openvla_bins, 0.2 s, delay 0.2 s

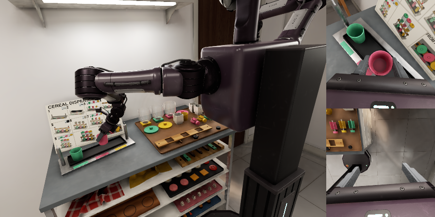R 560 -301 1050, 8 93 36, 85 -25 46, 110. L -346 157 921, -57 72 40, 17 -37 91, 56. Base. Camera 1355, -8 -93 -36

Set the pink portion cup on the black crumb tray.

128 128 128 128 128 128 255 123 135 130 128 128 128 118 128 128 128
